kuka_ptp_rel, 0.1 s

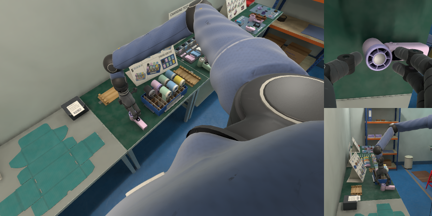R joints 77 41 -108 101 -71 -8 -35, 641 -244 877, -14 -1 -99, -99 -9 14, 56, tips 0 -40 176, 15 38 178, -15 38 178. Torso joints 918. Base. Camera 113 -53 1721, 42 -36 -83, -64 -77 0

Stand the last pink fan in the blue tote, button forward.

PTP_REL {A1 -0.13, A2 -0.09, A3 -0.02, A4 -0.19, A5 0.10, A6 -0.05, A7 -0.10}
GRIP(55.7)
